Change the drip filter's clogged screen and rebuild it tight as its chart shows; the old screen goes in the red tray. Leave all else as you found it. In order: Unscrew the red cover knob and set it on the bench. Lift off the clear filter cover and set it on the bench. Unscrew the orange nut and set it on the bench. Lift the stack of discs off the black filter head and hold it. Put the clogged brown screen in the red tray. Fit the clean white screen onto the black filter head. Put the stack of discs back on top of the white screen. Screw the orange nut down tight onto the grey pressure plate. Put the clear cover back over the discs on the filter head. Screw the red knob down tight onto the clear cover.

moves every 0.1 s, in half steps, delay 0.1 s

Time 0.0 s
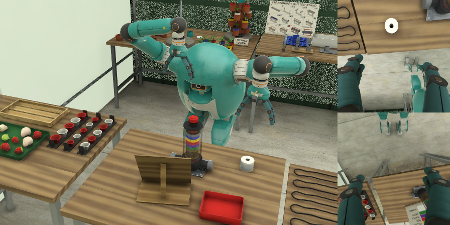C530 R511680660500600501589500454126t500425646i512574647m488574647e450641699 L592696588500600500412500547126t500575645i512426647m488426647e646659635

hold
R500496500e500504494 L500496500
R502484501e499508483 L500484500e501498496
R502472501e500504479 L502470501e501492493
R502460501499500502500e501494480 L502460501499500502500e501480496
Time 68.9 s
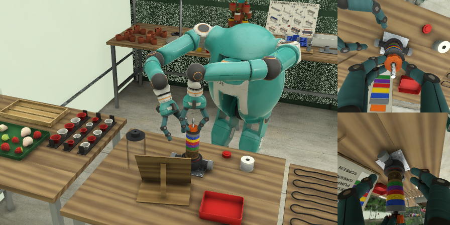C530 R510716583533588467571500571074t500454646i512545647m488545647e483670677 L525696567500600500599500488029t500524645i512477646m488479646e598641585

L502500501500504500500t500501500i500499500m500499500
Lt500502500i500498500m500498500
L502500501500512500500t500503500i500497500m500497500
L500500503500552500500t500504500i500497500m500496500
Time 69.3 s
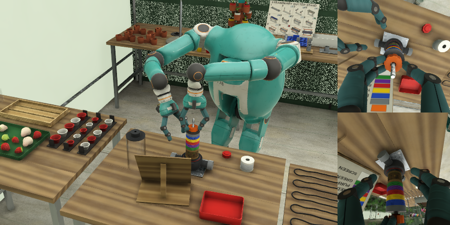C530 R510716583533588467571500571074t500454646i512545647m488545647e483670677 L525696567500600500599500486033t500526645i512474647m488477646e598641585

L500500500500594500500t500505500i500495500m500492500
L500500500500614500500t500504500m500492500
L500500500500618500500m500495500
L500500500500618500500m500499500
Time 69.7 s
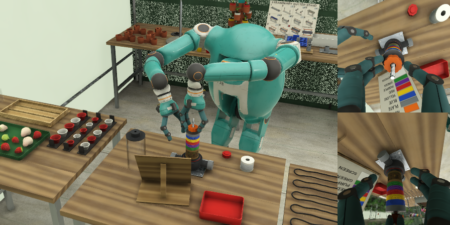C530 R510716583533588467571500571074t500454646i512545647m488545647e483670677 L525696568500600501567500426045t500531645i512470647m488469646e598641585

L500500500500618500500t500501500
L500500500500618500500
L500500500500618500500
L500500500499618502500
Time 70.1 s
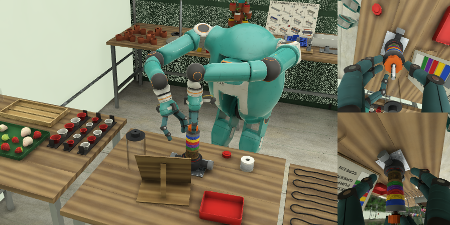C530 R510716583533588467571500571074t500454646i512545647m488545647e483670677 L525696568501600501485501401046t500532645i512469647m488469646e598642585

L500500500499618502500
L500498500500616500500
L500498500500616500500
L500500500500618500500
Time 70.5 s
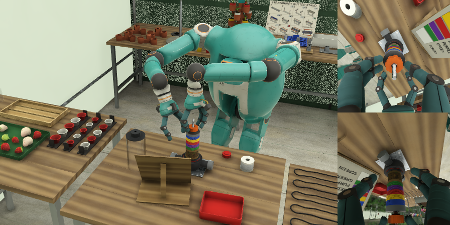C530 R510716583533588467571500571074t500454646i512545647m488545647e483670677 L525696568501600500414501449046t500532645i512469647m488469646e598643585

L500502500500618500500
L500500500500618500500
L500500500500618500500
L500500500500618500500
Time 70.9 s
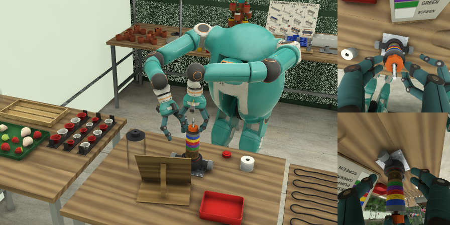C530 R510716583533588467571500571074t500454646i512545647m488545647e483670677 L525696568501600500406501534046t500532645i512469647m488469646e598643584

L500500500500618500500
L500500500500618500500
L500500500500618500500
L500500500500618500500
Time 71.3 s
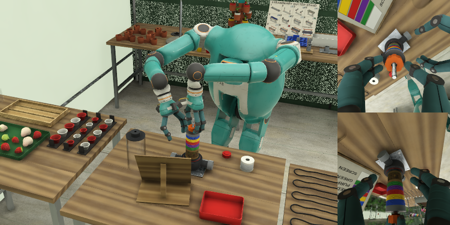C530 R510716583533588467571500571074t500454646i512545647m488545647e483670677 L525696568500600500467501594046t500532645i512469647m488469646e598644584

L500500500500616500500
L500500500500616500500
L501500498500618500500
L501500498500618500500
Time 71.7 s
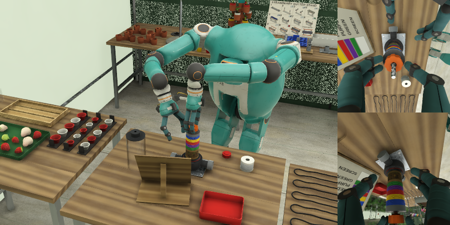C530 R510716583533588467571500571074t500454646i512545647m488545647e483670677 L525696568500600500552500586046t500532645i512469647m488469646e598644584

L500500500500610500500
L499500502500568500500
L499500502500524500500
hold
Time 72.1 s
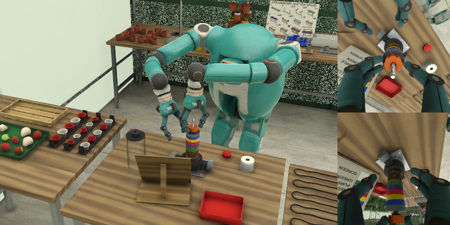C530 R510716583533588467571500571074t500454646i512545647m488545647e483670677 L525696568500600500592500538046t500532645i512469647m488469646e598644584

hold
Lt500496500i500504500m500504500
L500500500500496500500i500505500m500505500
Lt500495500i500505500
L500500500500496500500t500495500i500505500m500505500
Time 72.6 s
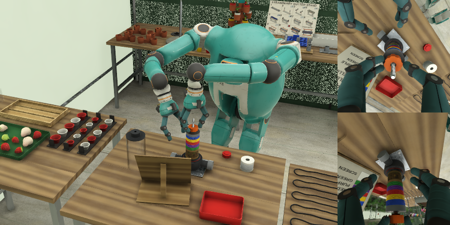C530 R510716583533588467571500571074t500454646i512545647m488545647e483670677 L525696568500600500592500539039t500529645i512472647m488472646e598644584

L500500500500494500500t500496500i500505500m500505500
L500500500500494500500t500496500i500505500
L500500500500496500500t500499500i500501500m500501500
L500500500500488500500t500491497i500507498m500506498
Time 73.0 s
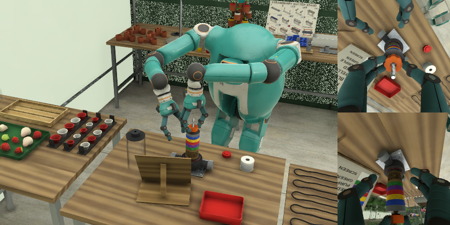C530 R510716583533588467571500571074t500454646i512545647m488545647e483670677 L525696568500600500590500543033t500526646i512475647m488475647e598644584

L501500498500448500500t500482493i500514495m500513496
L501500498500406500500t500476490i500519493m500518494
L501498498500388500500t500478491
L501498498500384500500t500477491
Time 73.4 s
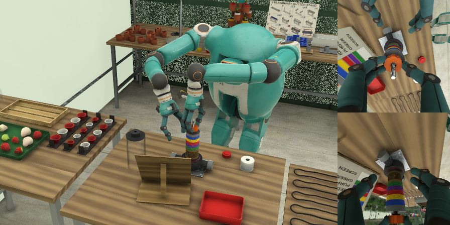C530 R510716583533588467571500571074t500454646i512545647m488545647e483670677 L525696568500600500561500580030t500524645i512477646m488477646e598644584

L500498497500382500500
L500498497500382500500
L501498498500382500500
L501498498500382500500
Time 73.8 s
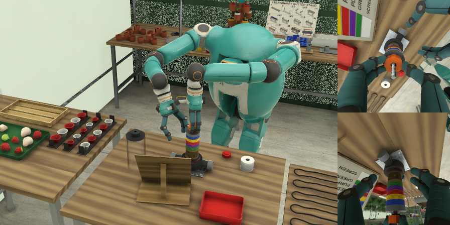C530 R510716583533588467571500571074t500454646i512545647m488545647e483670677 L525696568500600500478500597029t500524645i512477646m488478646e598644584

L503498497500384500500
L503498497500384500500
L503498497501382498500
L503498497501382498500
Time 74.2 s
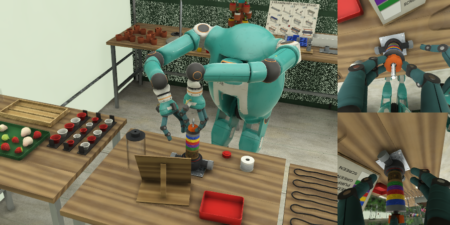C530 R510716583533588467571500571074t500454646i512545647m488545647e483670677 L525696568500600500411500546029t500524645i512477646m488478646e598643584

L503498497500382500500
L503498497500382500500
L503498497500382500500
L504498498498382499500
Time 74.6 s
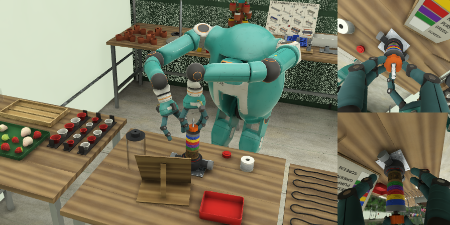C530 R510716583533588467571500571074t500454646i512545647m488545647e483670677 L525696568500600501408500460029t500524645i512477646m488478646e598643585

L504498498500382500500
L504498498501382498500
L503498500501382498500
L503498500500384500500
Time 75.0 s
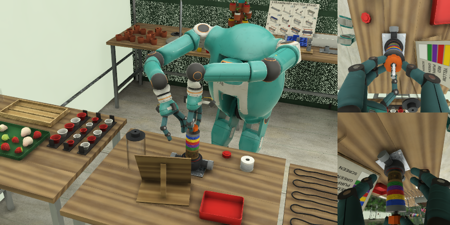C530 R510716583533588467571500571074t500454646i512545647m488545647e483670677 L525696568500600501472501404029t500524645i512477646m488477646e598642585

L503498500500384500500
L503498500501382498500
L503498500501382498500
L503498500500382500500e503488500
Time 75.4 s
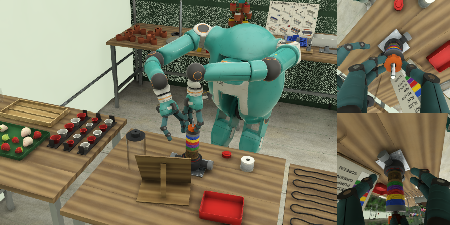C530 R510716583533588467571500571074t500454646i512545647m488545647e483670677 L525695568500600500556500417029t500524645i512477646m488477646e598642585

L502498501500384500500
L502498501500392500500
L500498500500432500500
L500498500500474500500t500483494i500514496m500512496
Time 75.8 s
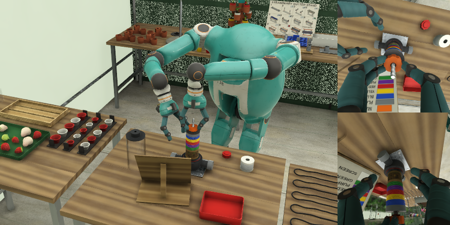C530 R510716583533588467571500571074t500454646i512545647m488545647e483670677 L525695568500600500599500483029t500523645i512477646m488477646e598640585

Lt500485495i500513497m500511497
hold
Li500513496
hold
L500500500500502500500t500492497i500507498m500506498
Lt500499500i500500501m500501500
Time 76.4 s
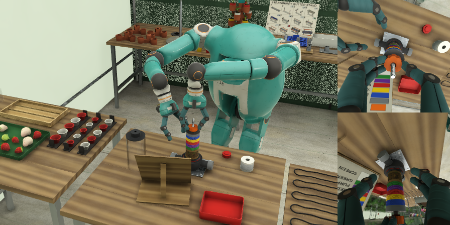C530 R510716583533588467571500571074t500454646i512545647m488545647e483670677 L525695568500600500599500488030t500524645i512477647m488477646e598640585

L500500500500504500500t500501500i500498500m500498500
L500500500501506498500t500502500i500497500m500497500
L500500500501530498500t500503500i500496500m500496500
L500500500500574500500t500506500i500494500m500495500
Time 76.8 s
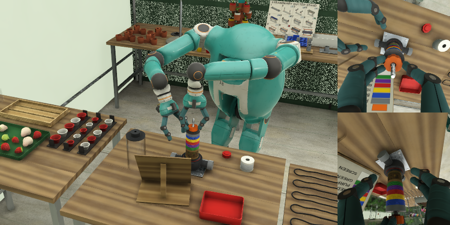C530 R510716583533588467571500571074t500454646i512545647m488545647e483670677 L525695568500600500599500485034t500526645i512474647m488474646e598640585

L500500500499606502500
L500500500499616502500m500497500
L500500500500616500500i500499499
L500500500500616500500
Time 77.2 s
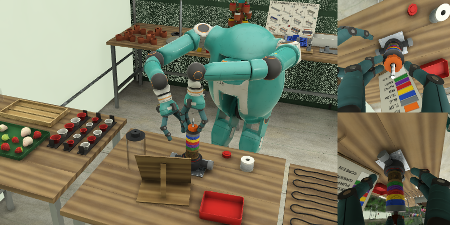C530 R510716583533588467571500571074t500454646i512545647m488545647e483670677 L525695568500600500567500426045t500531645i512469647m488470646e598641585

L500500500500616500500
L500500500500616500500
L500500500500618500500
L500500500500618500500
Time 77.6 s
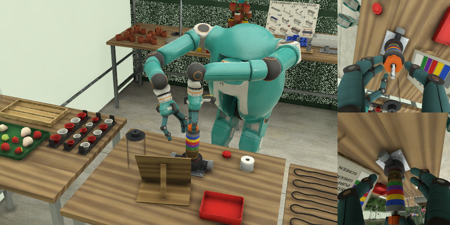C530 R510716583533588467571500571074t500454646i512545647m488545647e483670677 L525695568500600501486501401046t500532645i512469646m488469646e598641585

L500500500500616500500
L500500500499616502500
L500500500499616502500
L500500500500616500500
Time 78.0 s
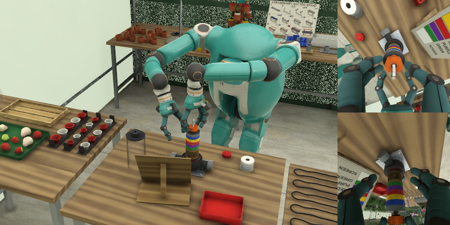C530 R510716583533588467571500571074t500454646i512545647m488545647e483670677 L525695568500600500415500448046t500532645i512469646m488469646e598642585

L500500500500618500500
L500500500500618500500
L500498500500616500500
L500498500500616500500
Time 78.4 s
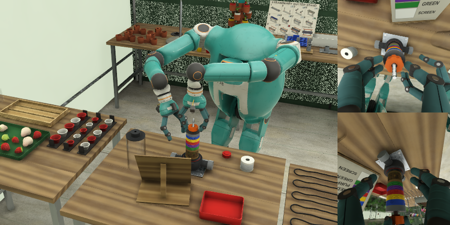C530 R510716583533588467571500571074t500454646i512545647m488545647e483670677 L525695568501600500405500532046t500532645i512469646m488469646e598643585

L500500500500616500500
L500500500500618500500
L500500500500618500500
L500500500502616501500
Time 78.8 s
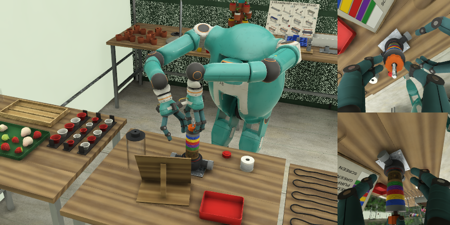C530 R510716583533588467571500571074t500454646i512545647m488545647e483670677 L525695568501600500464500593046t500532645i512469646m488469646e597643585

L500500500502590501500
L500500500500544500500
hold
hold
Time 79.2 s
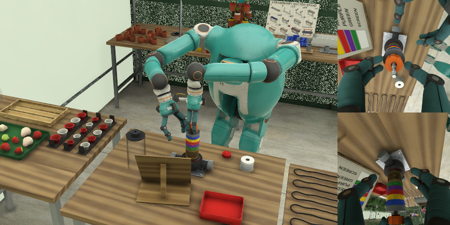C530 R510716583533588467571500571074t500454646i512545647m488545647e483670677 L525695568500600500526500597046t500532645i512469646m488469646e598643585

L500500500500498500500t500496500i500503500m500504500
L500500500500496500500i500504500m500505500
L500500500500494500500t500496500i500504500
Lt500496500i500504500m500505500
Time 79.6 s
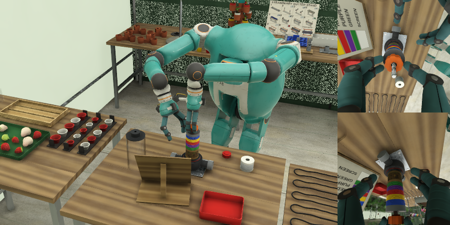C530 R510716583533588467571500571074t500454646i512545647m488545647e483670677 L525695568501600500525500597041t500529645i512471646m488472646e598643585

L500500500500496500500t500496500i500504500m500505500
L500500500500494500500t500501500i500504500m500505500
Lt500501500i500504500m500500501
L500500500500488500500i500504500
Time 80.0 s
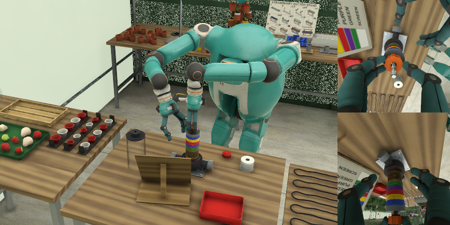C530 R510716583533588467571500571074t500454646i512545647m488545647e483670677 L525695568501600500521500598034t500527645i512475646m488476647e598643585

L500500500500448500500t500494499i500502500m500504499
L500500500500406500500t500487497i500507498m500510497
L500500500500388500500t500485496i500510497m500512496
L500498500500384500500t500489497i500508498m500508498
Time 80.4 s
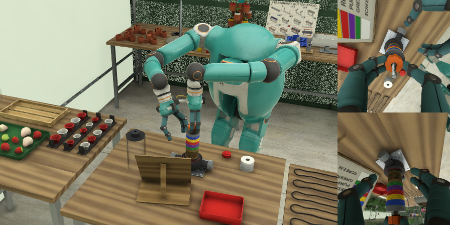C530 R510716583533588467571500571074t500454646i512545647m488545647e483670677 L525695568501600500484500599031t500526645i512477646m488478647e598643585

L501498498500384500500t500487496i500510497m500509497
L500500497500384500500t500485494i500512496m500511496
L500498497500384500500t500483494
L501498498500384500500t500481493i500514496m500513496
